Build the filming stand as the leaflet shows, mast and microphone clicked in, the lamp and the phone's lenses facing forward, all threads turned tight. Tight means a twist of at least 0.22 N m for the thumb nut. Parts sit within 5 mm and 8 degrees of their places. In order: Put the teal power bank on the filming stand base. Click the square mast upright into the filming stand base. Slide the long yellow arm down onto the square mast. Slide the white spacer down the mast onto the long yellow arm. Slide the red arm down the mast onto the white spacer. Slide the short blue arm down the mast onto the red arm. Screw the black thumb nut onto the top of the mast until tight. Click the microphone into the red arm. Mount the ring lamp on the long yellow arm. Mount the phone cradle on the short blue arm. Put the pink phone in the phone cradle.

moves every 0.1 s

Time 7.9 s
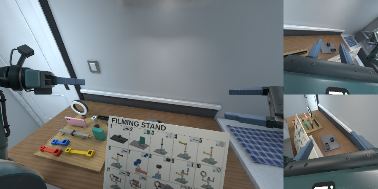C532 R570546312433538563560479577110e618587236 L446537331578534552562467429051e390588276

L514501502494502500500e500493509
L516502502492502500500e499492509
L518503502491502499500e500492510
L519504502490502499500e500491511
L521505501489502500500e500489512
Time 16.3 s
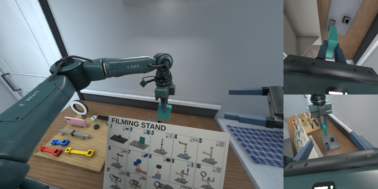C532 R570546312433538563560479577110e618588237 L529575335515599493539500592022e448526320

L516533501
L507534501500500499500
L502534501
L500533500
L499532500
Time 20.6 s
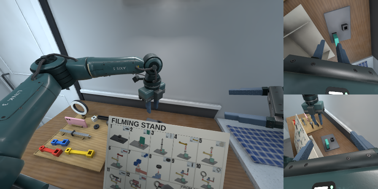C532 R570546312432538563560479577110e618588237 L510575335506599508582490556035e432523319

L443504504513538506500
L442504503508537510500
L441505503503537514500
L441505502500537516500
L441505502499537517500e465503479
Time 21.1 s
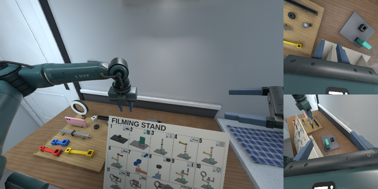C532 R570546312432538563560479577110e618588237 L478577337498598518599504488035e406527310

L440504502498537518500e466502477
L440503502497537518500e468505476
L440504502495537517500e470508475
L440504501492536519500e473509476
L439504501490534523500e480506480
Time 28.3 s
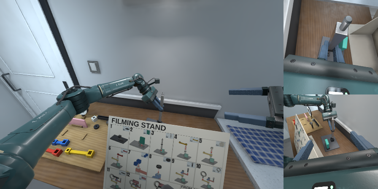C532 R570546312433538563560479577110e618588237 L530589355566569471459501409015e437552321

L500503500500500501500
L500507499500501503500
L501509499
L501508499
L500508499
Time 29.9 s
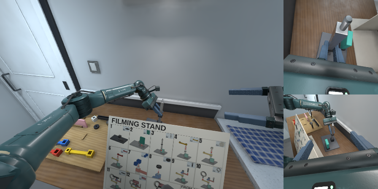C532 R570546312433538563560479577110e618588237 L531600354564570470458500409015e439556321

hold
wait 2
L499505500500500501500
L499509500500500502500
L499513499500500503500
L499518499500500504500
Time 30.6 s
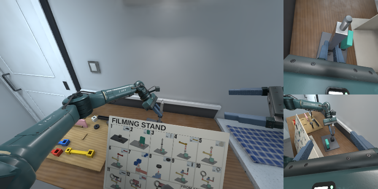C532 R570546312433538563560479577110e618588237 L531601355564571471458500409015e440557321

L499522500
L498525500500501505500
hold
hold
L499524499
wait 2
L500520499500500504500
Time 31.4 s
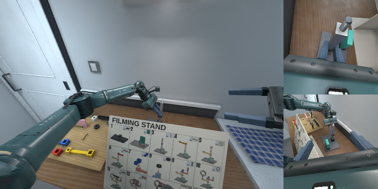C532 R570546312433538563560478577110e618588238 L531601356564571470458499409015e441557322

L500516499500500503500
L500510499500500502500
L500505499500500501500
L500500500
L500496500500500500500
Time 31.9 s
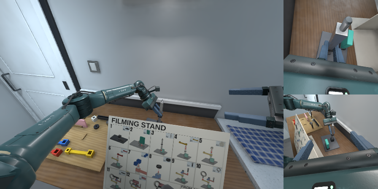C532 R570546312433538563560479577110e618588237 L530601355564571470458499409015e439557321

hold
L500495500
hold
hold
L500496500500500500511
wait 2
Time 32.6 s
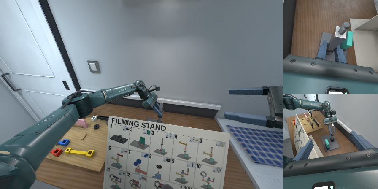C532 R570546312433538563560479577110e618587237 L531599355564571470458500409027e439556321

hold
L499498500e499495501
L500490500
L500478500
L500466500
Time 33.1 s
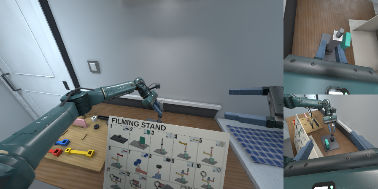C532 R570546312433538563560479577110e618588237 L531594355564571470458499409026e439553321

L500458500
L500454499
L497454498
L492455496500499501500
L479463492503497504500
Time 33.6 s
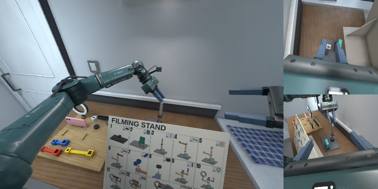C532 R570546312433538563560479577110e618587237 L529571354563572471459499409026e437541322

L462478486506495509500
L449497481510492515506e450477486
L443511480513490519500e447478480
L441519479514490519500e451483477
L440521479513490518500
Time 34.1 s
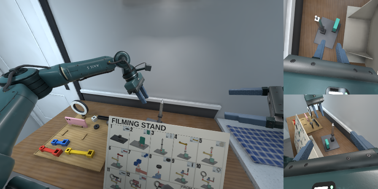C532 R570546312432538563560479577110e618588237 L502569344544590496472509404032e411530313

L440521478510491516500
L441520477506494513500
L441520476504495510500
L441520476503495509500
L441519475500496507500
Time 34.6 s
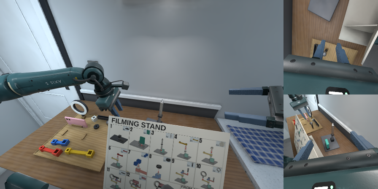C532 R570546312432538563560479577110e618587237 L470580332523597513482517403032e388532296

L442519474496497504500
L443520473492498502500
L445519473489499499500
L449522474489499499500
L454527478493498501500
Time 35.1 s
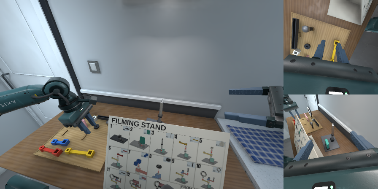C532 R570546312433538563560479577110e618587237 L441590318521598500486504401032e372542269

L463532483496498502500
L474536488498498503500
L484537493500499503500
L492536497
L496531499
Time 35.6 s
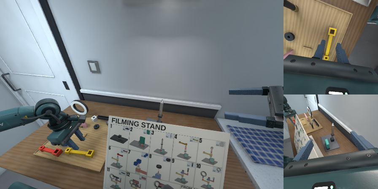C532 R570546312433538563560479577110e618587237 L428609312518598498488500401032e369544257

L499524500
L500515500
hold
L500501500
hold
hold
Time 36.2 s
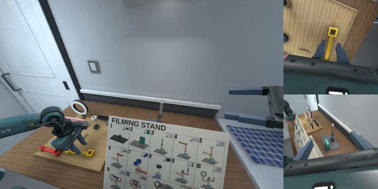C532 R570546312433538563560479577110e618587237 L428616312518598498488500401032e369544259

L500506500500499501500
L501513499
L501521499
L500524500500500501500
L500521500
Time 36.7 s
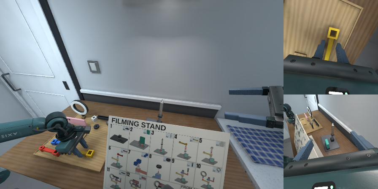C532 R570546312433538563560479577110e618587237 L428624312516599498489500401032e370544262

L500515500
hold
L500502500
hold
L500500500500500500468
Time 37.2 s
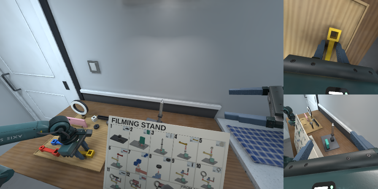C532 R570546312433538563560479577110e618587237 L428628312516599498489500401032e370545264

hold
hold
hold
hold
hold
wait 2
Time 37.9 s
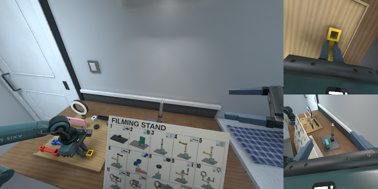C532 R570546312433538563560479577110e618587237 L428628312516599498489500401013e370545264

L500492500
L500483500
L500471500
L500461500
L501456500
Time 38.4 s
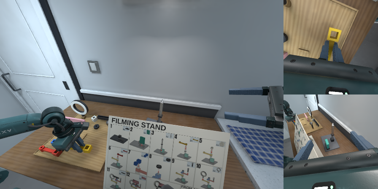C532 R570546312433538563560479577110e618587237 L428614312516599498489500401013e369544259

L501455501
L504454502
L509454504
L519455509500502500500
L528459515502503501500
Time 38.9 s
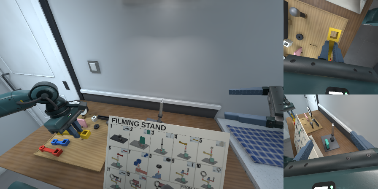C532 R570546312433538563560479577110e618588237 L434589314515599499487501401013e370543262

L539465522507503504500
L546472527512503506500e524486556
L550476529515503506500e529481555
L552477530516503504500
L553477529512503501500
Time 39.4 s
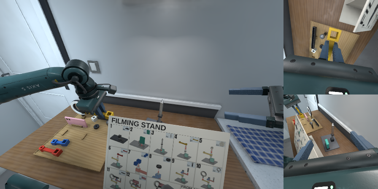C532 R570546312433538563560479577110e618587237 L459575329506598521481522404013e383535290

L553477528508504498500
L554477528504505497500
L554478526501506497500
L554478525498506497500
L554478525494507497500e551485525
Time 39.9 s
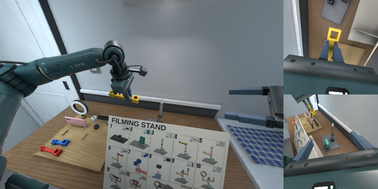C532 R570546312433538563560479577110e618587237 L488562343513597522473525407013e407527310

L553479523489507498500
L551480521485507500500
L546484520485507501500
L543488519487506501500
L537500516491505501500
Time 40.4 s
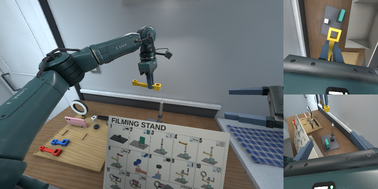C532 R570546312433538563560479577110e618587237 L514554354513599495462501408013e442521319

L531516514496504501500
L521529511499503500500
L510534507
L503531503
L500524501
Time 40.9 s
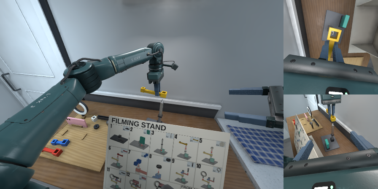C532 R570546312433538563560479577110e618587237 L522568358513599492458498409013e455528320

L500515500
hold
hold
hold
L499503501
L498507502
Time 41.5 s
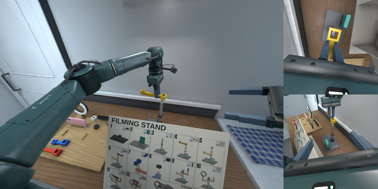C532 R570546312433538563560479577110e618587237 L522571358513599493459499409013e453530321

L498512502
L499513501
L500512500
L500510500
L500508500
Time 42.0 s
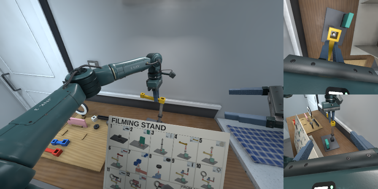C532 R570546312433538563560479577110e618587237 L522578359513599492458498409013e452533321

L500507500
hold
hold
hold
L500506500
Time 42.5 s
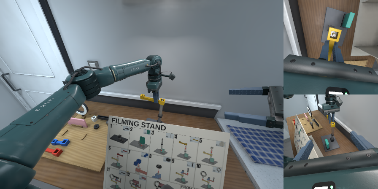C532 R570546312433538563560479577110e618587237 L522580359513599492459499409013e452534322

L500514500
L500522500
L499527500
L499529500
L500529500
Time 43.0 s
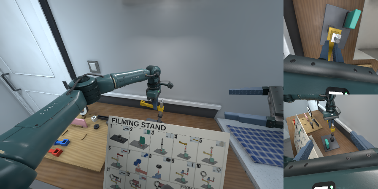C532 R570546312433538563560479577110e618587237 L522593359513599492459498409013e451540322

L500527500
L500523500501501500500
L499517500
L499511500
hold
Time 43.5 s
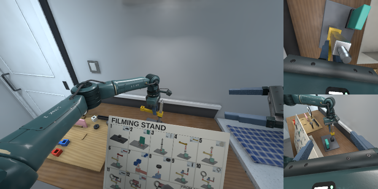C532 R570546312433538563560479577110e618587237 L522602359514599493458499409013e451546322

hold
hold
L499502500500500501511
hold
hold
L501499500
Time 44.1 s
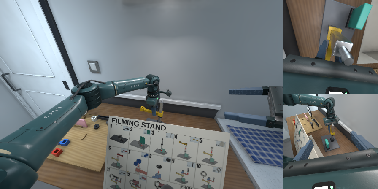C532 R570546312433538563560479577110e618587237 L521603359513599493458499409024e451546322

L501495500
L500488500
L498478500
L494466501
L480467503503500502522
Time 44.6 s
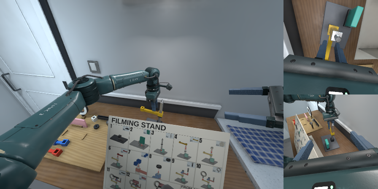C532 R570546312433538563560479577110e618587237 L519591359513599494458500409024e450541322

L460481505507500504500
L446498508512500504500
L440508511518500502500
L439513510520501501500e435500485
L440514509518502501500e440500480
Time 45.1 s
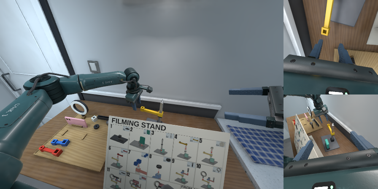C532 R570546312432538563560479577110e618588237 L490593364508597522457524413046e422538318

L439514508513502502500
L439514507507501504500
L439515506504501506500
L439515505501501506500
L437515505498501508500
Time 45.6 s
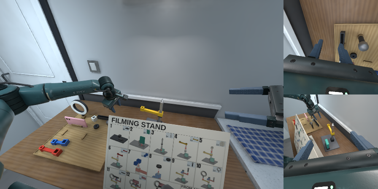C532 R570546312433538563560479577110e618587237 L457600367501595532453529417046e398540306

L436516504493499512500
L436516502490498515500
L436515502489497517500e498498498
L439515503491497516500e499499499
L446516504496498512500e496501496
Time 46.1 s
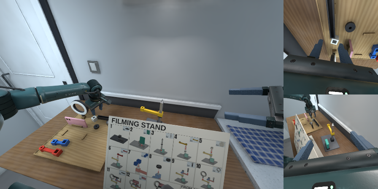C532 R570546312433538563560479577110e618587237 L423609369475595516452502412046e393541302

L461517502499499508500e494505495
L481516501
L494513501501500501500
hold
hold
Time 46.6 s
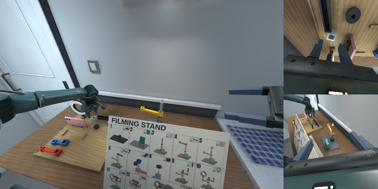C532 R570546312433538563560479577110e618587237 L415615370470594516452500412046e391544300

hold
hold
L501505500500501500500
L502511500500502500500
L501518500499502500500
L501522500500502500500
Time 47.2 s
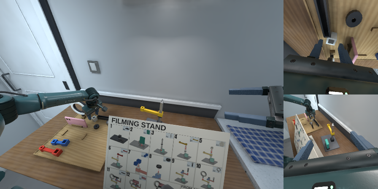C532 R570546312433538563560479577110e618587237 L415621370471594517450500413046e392545301

L501519500
L501513500
L500506500
hold
hold
